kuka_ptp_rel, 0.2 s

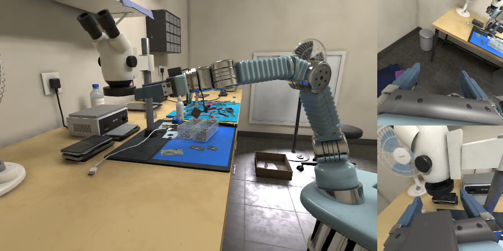R joints -32 33 -46 67 -71 23 77, 754 -376 183, 84 -51 -18, -52 -86 0, 94. L joints 34 -40 13 110 34 69 127, 337 248 198, 72 -37 -58, -42 -91 6, 94. Torso joints 234. Camera 960 213 263, -49 -83 -28, -86 51 -1

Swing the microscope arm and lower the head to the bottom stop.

R: PTP_REL {A1 8.30, A2 3.19, A3 7.74, A4 -9.72, A5 8.61, A6 2.00, A7 -10.80}
